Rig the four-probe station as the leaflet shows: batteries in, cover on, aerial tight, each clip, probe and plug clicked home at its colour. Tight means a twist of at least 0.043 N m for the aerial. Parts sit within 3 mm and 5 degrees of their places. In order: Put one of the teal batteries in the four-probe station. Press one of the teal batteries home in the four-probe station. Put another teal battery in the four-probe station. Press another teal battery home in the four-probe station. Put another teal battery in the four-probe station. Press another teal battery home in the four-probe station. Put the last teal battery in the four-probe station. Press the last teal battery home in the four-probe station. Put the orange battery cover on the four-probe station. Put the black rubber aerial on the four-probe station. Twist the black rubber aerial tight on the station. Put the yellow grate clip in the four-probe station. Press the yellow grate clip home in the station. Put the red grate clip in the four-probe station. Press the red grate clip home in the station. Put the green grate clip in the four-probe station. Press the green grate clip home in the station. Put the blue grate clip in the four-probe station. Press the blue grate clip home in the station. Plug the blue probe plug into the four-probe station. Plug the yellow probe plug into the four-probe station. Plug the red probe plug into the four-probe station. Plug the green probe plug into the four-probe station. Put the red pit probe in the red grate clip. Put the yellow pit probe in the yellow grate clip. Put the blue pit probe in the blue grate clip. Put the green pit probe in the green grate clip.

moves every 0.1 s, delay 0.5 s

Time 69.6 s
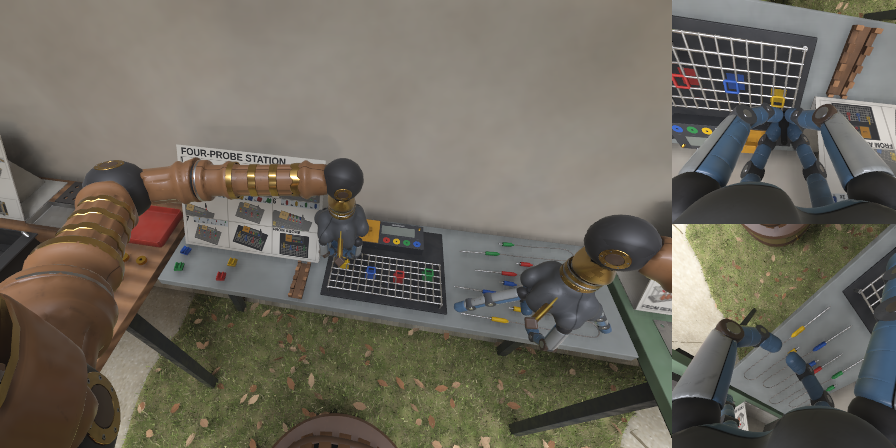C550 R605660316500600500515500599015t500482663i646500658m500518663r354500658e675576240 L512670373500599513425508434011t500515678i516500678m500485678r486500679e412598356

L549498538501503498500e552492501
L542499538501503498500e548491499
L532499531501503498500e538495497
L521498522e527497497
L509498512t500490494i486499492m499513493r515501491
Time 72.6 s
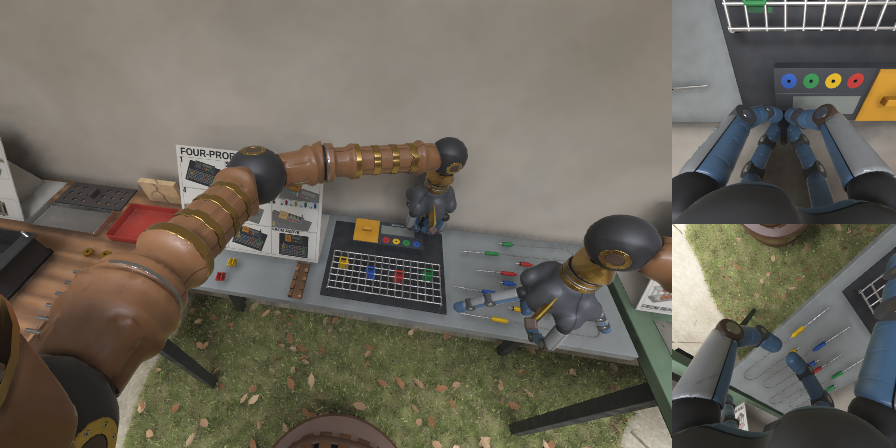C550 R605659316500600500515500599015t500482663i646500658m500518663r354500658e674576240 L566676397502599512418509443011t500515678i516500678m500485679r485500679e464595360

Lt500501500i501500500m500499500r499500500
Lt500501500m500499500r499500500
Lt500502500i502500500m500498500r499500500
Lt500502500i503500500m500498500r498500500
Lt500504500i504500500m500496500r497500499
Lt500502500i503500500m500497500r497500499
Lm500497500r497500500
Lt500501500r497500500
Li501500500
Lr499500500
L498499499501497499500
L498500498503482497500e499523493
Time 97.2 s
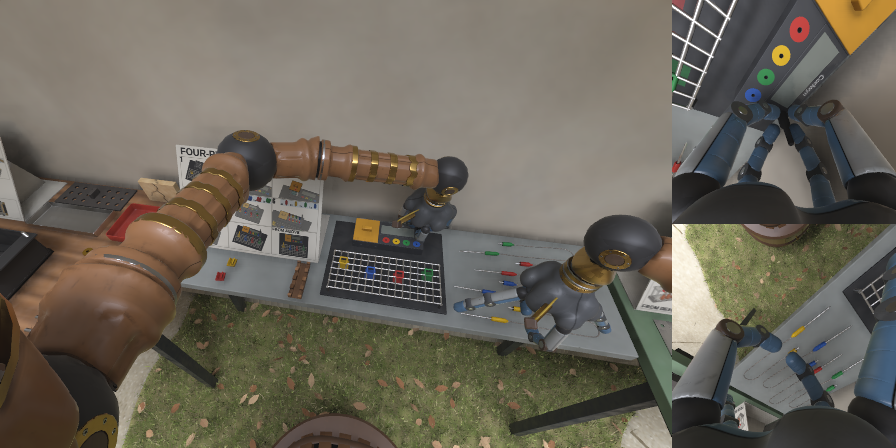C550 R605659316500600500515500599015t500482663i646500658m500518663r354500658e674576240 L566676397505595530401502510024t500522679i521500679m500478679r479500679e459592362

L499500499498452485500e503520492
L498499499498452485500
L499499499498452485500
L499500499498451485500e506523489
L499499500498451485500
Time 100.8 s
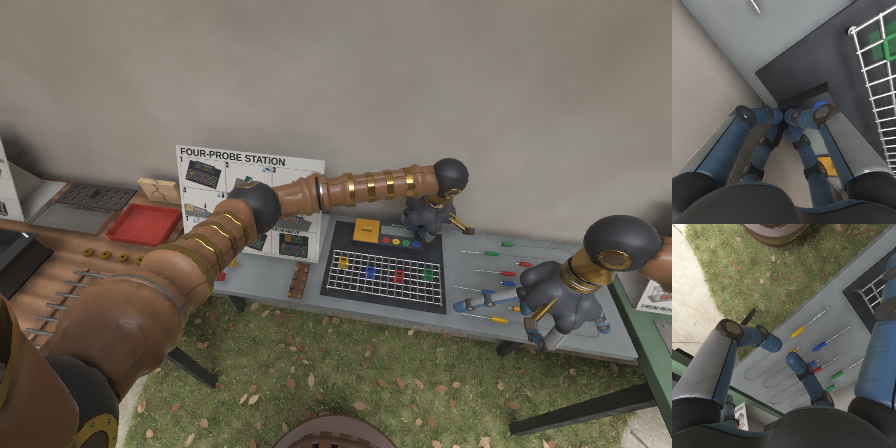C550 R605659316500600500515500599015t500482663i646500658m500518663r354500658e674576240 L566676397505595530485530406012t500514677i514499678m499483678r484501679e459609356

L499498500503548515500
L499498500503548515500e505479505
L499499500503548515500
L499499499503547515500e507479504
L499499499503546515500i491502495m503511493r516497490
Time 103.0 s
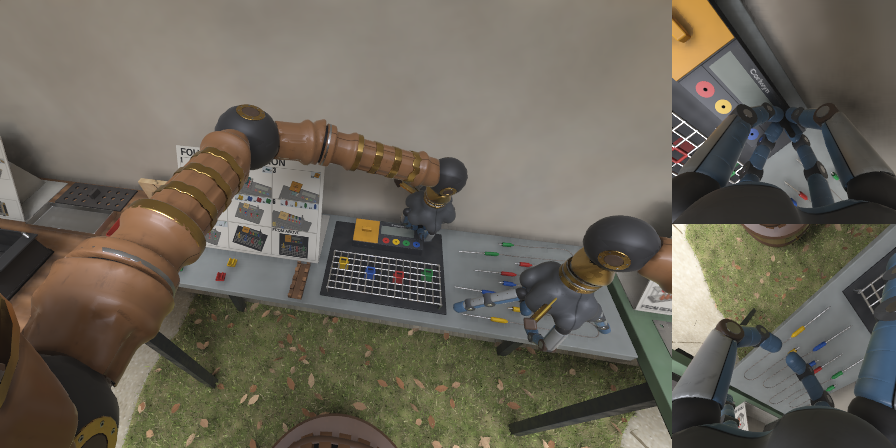C550 R605660316500600500515500599015t500482663i646500658m500518663r354500658e674576240 L566676397505596529496471596012t500517679i516501679m501486676r485500678e463577364

Lr497500500
Lr498500500
Lt500501500i502499500m499498501r498500500
Li502499501m499498502r498500501
L499499499500493497500m499497502
L499499499499475492500e499508499
L498499499498460488500r499500500
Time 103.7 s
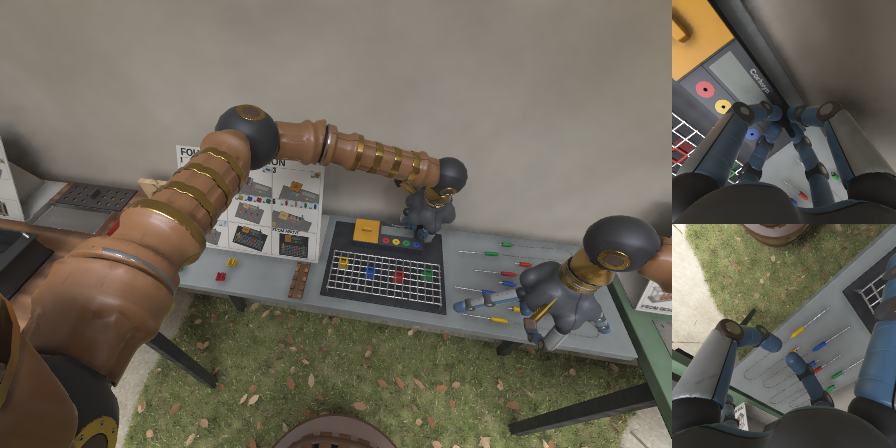C550 R605660316500600500515500599015t500482663i646500658m500518663r354500658e674576240 L566677397505595529496471596019t500521678i520502678m501482677r481500678e463577364

L498499499498454486500e499516498
L499500499498453485500
L499500499498454485500e500515498
L499500499497454486500
L499498500497454486500
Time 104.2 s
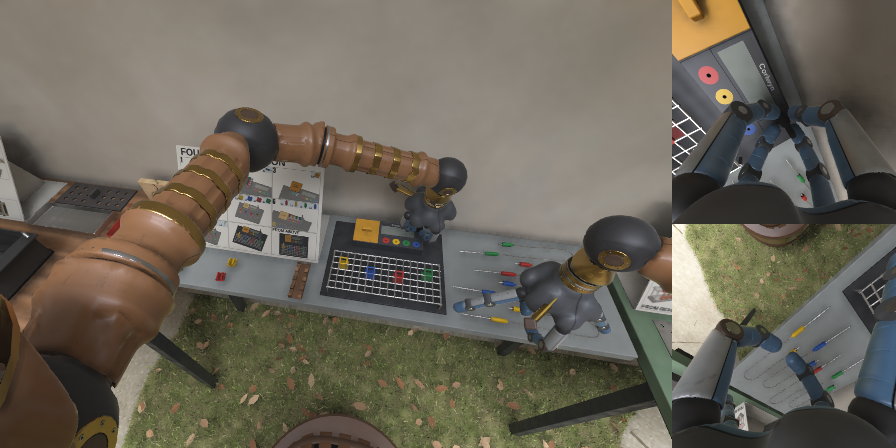C550 R605660316500600500515500599015t500482663i646500658m500518663r354500658e674576240 L566676397505595530461475588023t500521678i522501679m500479679r479500679e462580364

L499499499498454486500e500521495
L499500499498453485500e499520495
L499500499498452485500
L499499499498452485500e501521494
L499499499498452485500
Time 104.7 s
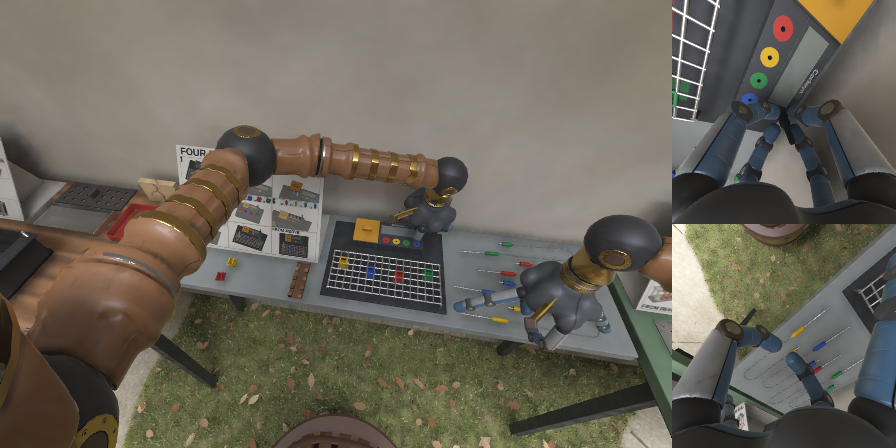C550 R605659316500600500515500599015t500482663i646500658m500518663r354500658e674576240 L566676397505595529403498524023t500521678i522501679m500479679r478500679e460589362

L499499499498451485500e502520493
L499500499498451485500
L499499499498452485500e503522491
L499500499498452485500
L499499499498452485500e505521490
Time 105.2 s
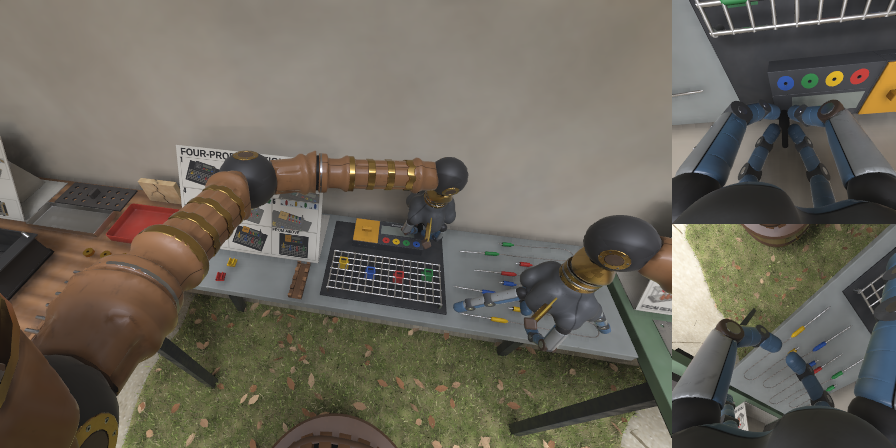C550 R605659316500600500515500599015t500482663i646500658m500518663r354500658e674576240 L566676397505595530425523438023t500521678i522501679m500479679r478500679e459600359

L499500499498452485500
L499499499498451485500e506521488
L499499499498451485500
L499499499498452485500e507521487
L499500498498454486500
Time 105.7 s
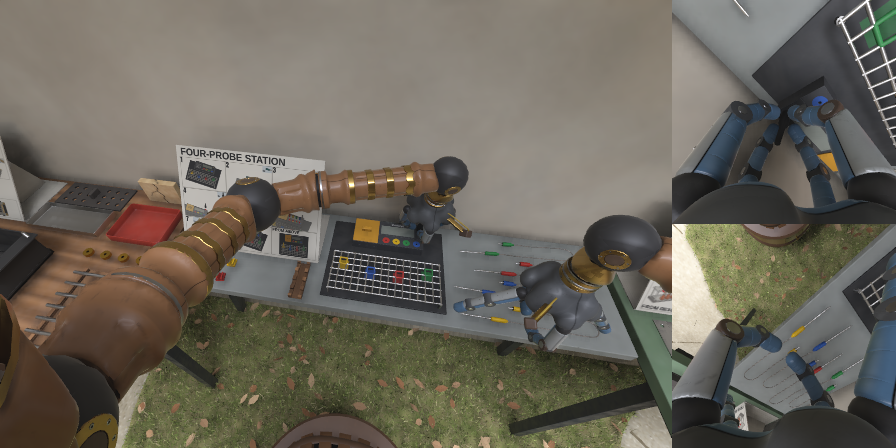C550 R605659316500600500515500599015t500482663i646500658m500518663r354500658e674576240 L566676397504596529513528405023t500521678i522501679m500479679r478500679e460612354

L499499499499470491500
hold
L499499499501499499500
L499499499501500500500
hold
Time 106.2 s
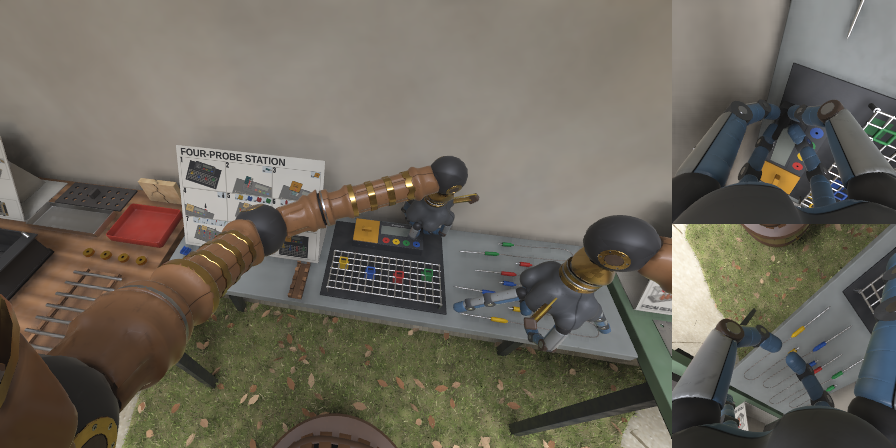C550 R605659316500600500515500599015t500482663i646500658m500518663r354500658e674576240 L566676397505596528589509455023t500521678i522501679m500479679r478500679e463625347

L499499499t500499501i497499500m500502500r502500500
Lt500496501i495499500m500505500r505500500
Li494500500
Lt500494500i494500500m500505500r505500500
Lt500498499i498500499m500501499r501500499
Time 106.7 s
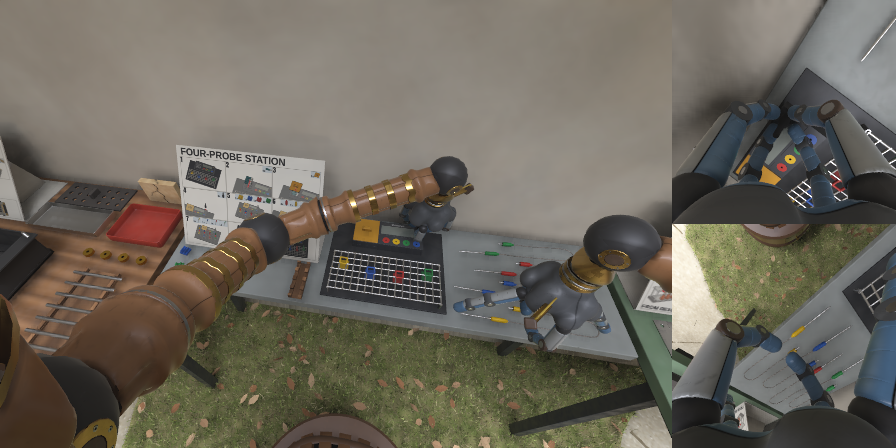C550 R605659316500600500515500599015t500482663i646500658m500518663r354500658e674576241 L566676397505596529593506464023t500521678i522501679m500479679r478500679e463626346

Lt500497497i494500496m500505497r505500497
Lt500494496i490500494m500509495r509500495
Li489500494m500510495r509500495
hold
hold
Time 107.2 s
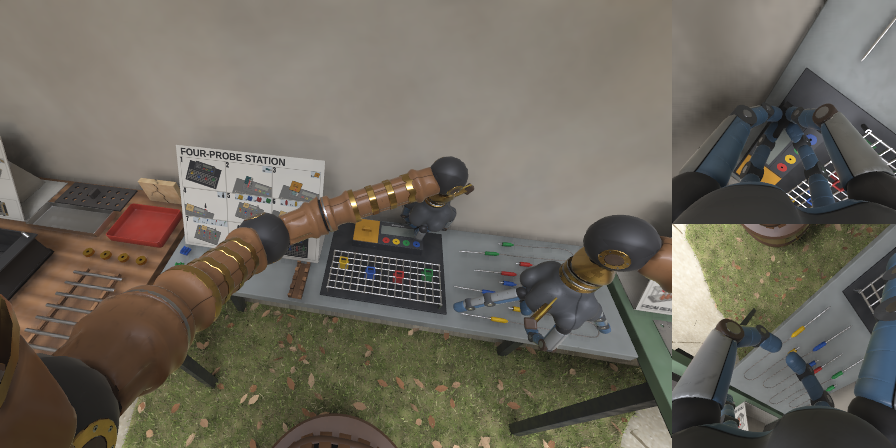C550 R605659316500600500515500599015t500482663i646500658m500518663r354500658e674576241 L566676397505596529593507464014t500516680i517500680m500483679r483500679e463626346

L499498499500503500500
L499498499501519505500e498488508
L499498498503538512500
L499498499503547515500t500494497i489500494m500511494r510500495e497477514
L499498499502548515500t500493496i487501493m501513493r511500494
L498498499502548515500i486502492m501514491r512499493e497476513
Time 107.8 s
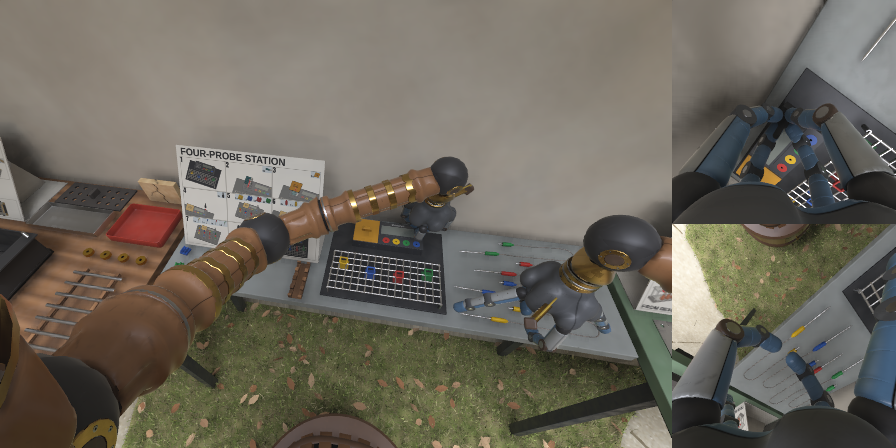C550 R605659316500600500515500599015t500482663i646500658m500518663r354500658e674576240 L566676397505596529592507462012t500515678i516500679m500484678r484500678e463626346

L498498499502548515500i487502493m502515491r513499493
L498498499502548515500e499475511
L498498499502549515500i488503493m503515491r513498493
L498498499502549515500
L498498499503548515500i489505494m506515491r513495493e502477508
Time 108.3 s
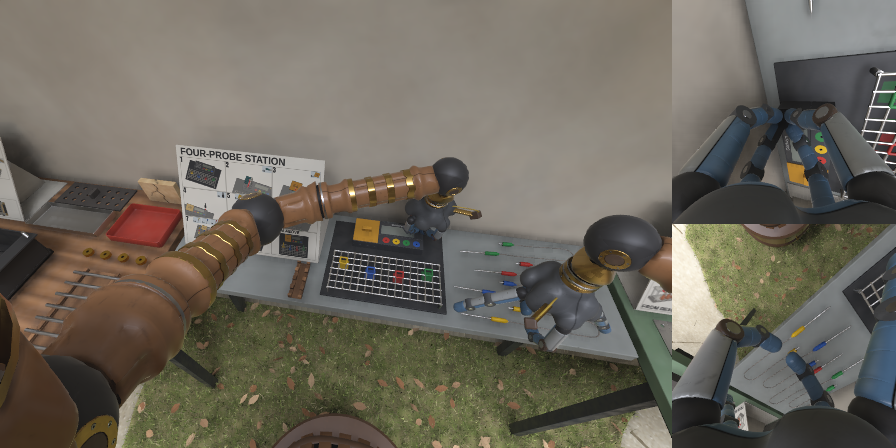C550 R605659316500600500515500599015t500482663i646500658m500518663r354500658e674576240 L566676397505595530530527409011t500514677i515498678m499484679r484500678e460614353

L499498499503548515500i490508494m507515491r512493493
L499498499502549515500t500495497i491510495m509513492r509491495e504477507
L499498499502549515500t500495498i493512496m509511494r507490496
L499498498503549515500t499496498m508510494e505479505
L499499498503548515500t499494497i492511495m505510494r509493494
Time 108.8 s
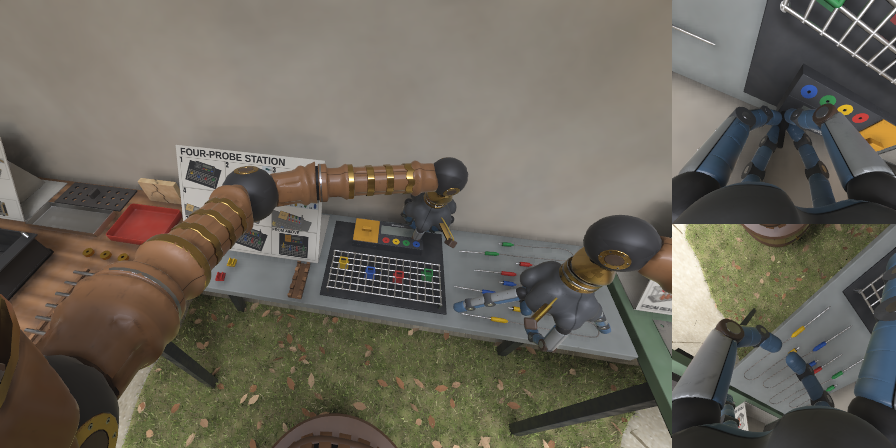C550 R605660316500600500515500599015t500482663i646500658m500518663r354500658e674576240 L565677397505595530438526426011t500515677i514495677m495484678r485504677e459602359

L498499500502547515500i493507496m501509495r512498493
L498498500502546515500t499492496i492502496m498509496r513502493e507481503
L499498500503546514500t499491495i492499496m498510495r515504492
L499498500503547514500i492498496m498510494
L499499500502547514500e505486501
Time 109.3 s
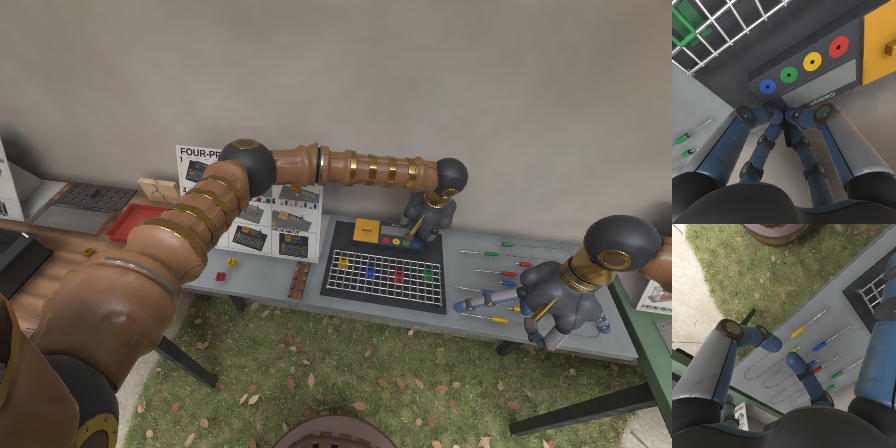C550 R605660316500600500515500599015t500482663i646500658m500518663r354500658e674576240 L566677396505595530400503508010t500516678i514502677m504486676r483495678e460590362

L499499500502546514500i491502496m501511494r515500491
L499499500503546514500e509484501
L500499500502536511500i492506495m505511494r515497491
L499499499501517505500
Lt499490495i490508495m508510495r513494493
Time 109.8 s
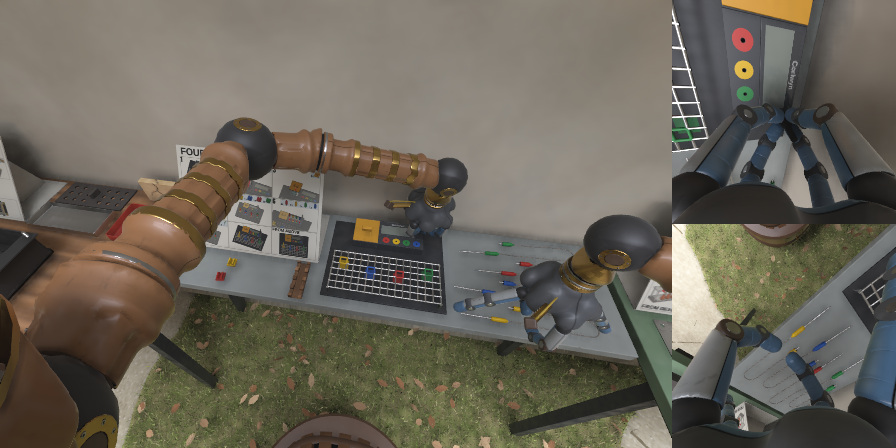C550 R605659316500600500515500599015t500482663i646500658m500518663r354500658e675576241 L566676397505595530446478581011t500516678i514500677m499486677r483500678e462581363

hold
Lt499490494i490509495m508510495r512494493
hold
R500499501 Lt499492495i492504496m504507496r509496495
R504499508500501500500 Lt500497499i497502499m502502499r503499499
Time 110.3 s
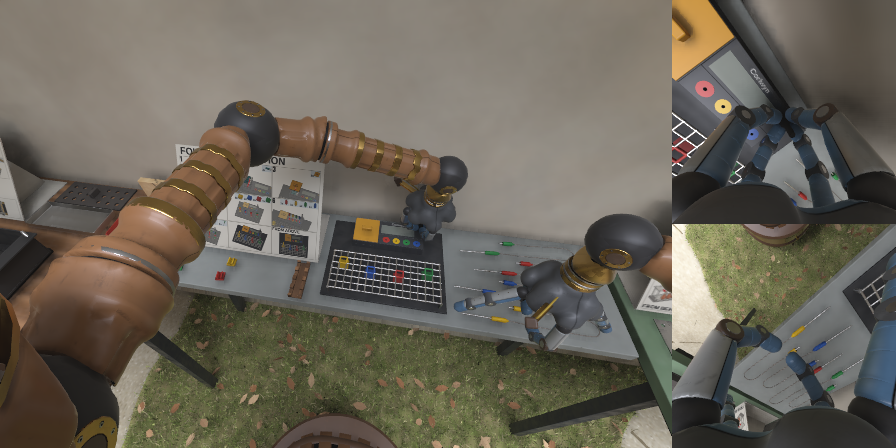C550 R605659316500600500515500599015t500482663i646500658m500518663r354500658e674576240 L566676397505595529495471596011t500517679i515498678m497486677r485502677e463575364

R509498518 Lt500501500i501500500m500499500r499500500
R515498530500501500500e499496517 Lt500501500m500499500r499500500
R521498540501502500500 L499498500t500502500i502500500m501498500r498500500
R525497546 L499489499t500502500i503500500m501497500r498500500
R526497548500502499500 L499479499t500503500i503500500m501497500r497500500
R525497546500502499500e495498530 L499473498500501500500r499500500
R523497542501502499500e495498526 L499472496i502501500m501498500r499500500
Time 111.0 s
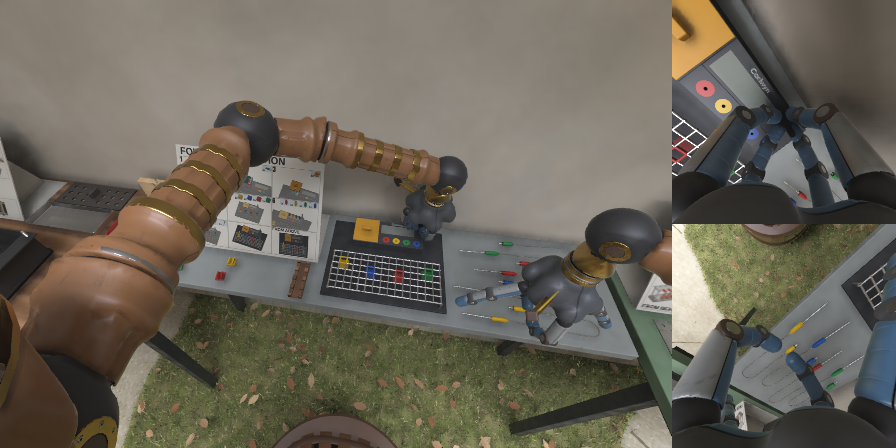C550 R608659322500600500516500599015t500482663i646500658m500518663r354500658e674575245 L566676397505595529495471596014t500518679i516497678m496485677r483501678e463575364

R518497533e495499522 L497474490i502502500m502498501r499499500
R512498523e496501516 L494477482m502498502r498499501
R506498511e498501508 L479483473499500501500m502498502
L461490469498501501500
R498498499 L447496472496502501500m501499500e454494503
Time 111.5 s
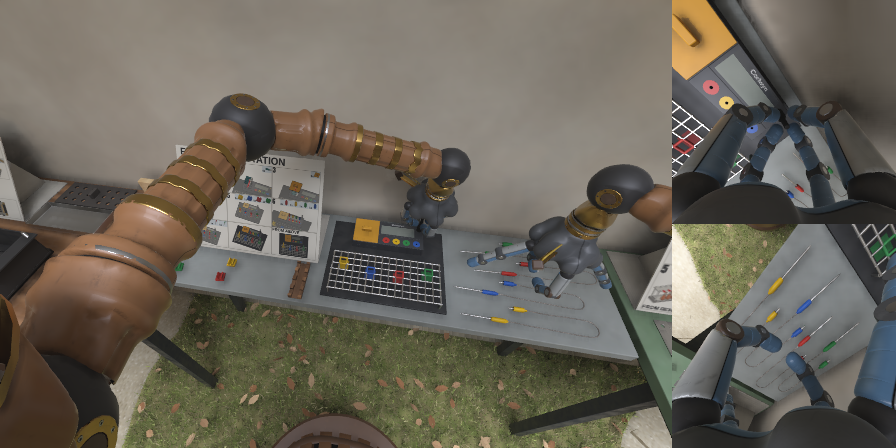C550 R622659347499600499520501598015t500482663i646500658m500518663r354500658e672575258 L565667396506595529496471596021t500522679i519497678m497482677r481501678e461570364

R498498500501501500500 L439499478495502502500r499500500e449493500
L436501485495502502500e446494497
R499500499500500500500 L435502490495502502500i501501501e443496494
L436498494495502501500e441494490
L435500494495502501500e441495486
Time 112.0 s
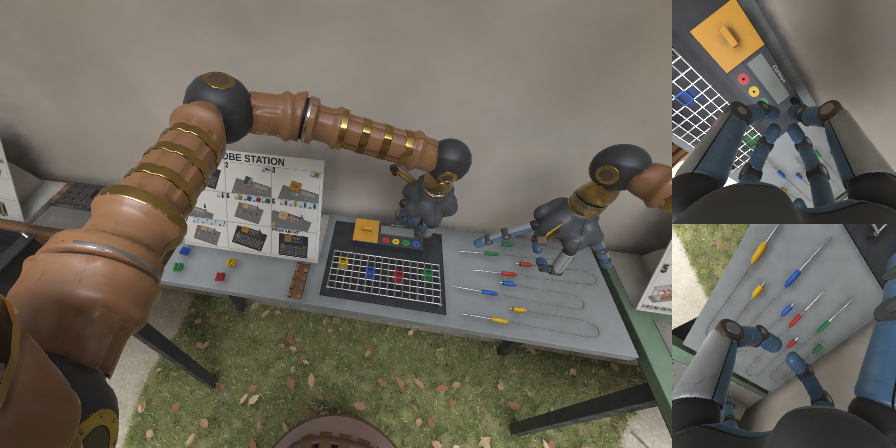C550 R627658356500600500520500598015t500482663i646500658m500518663r354500658e670574262 L554659384506596528497472596023t500522679i521499678m500479679r479500679e445563366

L434501493495502502500e444496483
L434499493496502502500e444493479
L434500493496502502500e446493476
L434500493495502502500e446493472
L435499494495502501500e448491468
